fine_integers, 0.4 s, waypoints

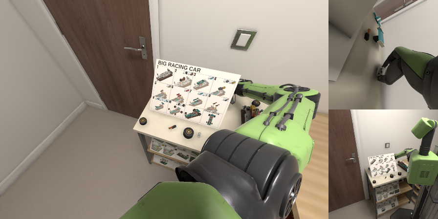R 382 -717 22, 28 -45 -85, 95 26 18, 14, tips 15 26 124, 15 66 125, 7 44 67, -10 40 59. Base. Head -38 52. Camera 109 -47 609, 49 -38 -79, -61 -79 0
38214,-71738,2161,16306,20228,-2481,1410,1451,2571,12408,1499,6576,12538,674,4385,6704,-974,4029,5922,0,0,0,-6619,9086

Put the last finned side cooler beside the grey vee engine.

38256,-71772,4210,16309,20224,-2480,0,1985,6783,10430,2318,2494,10341,676,4386,6363,-976,4137,5711,-2,0,2,-6615,9086
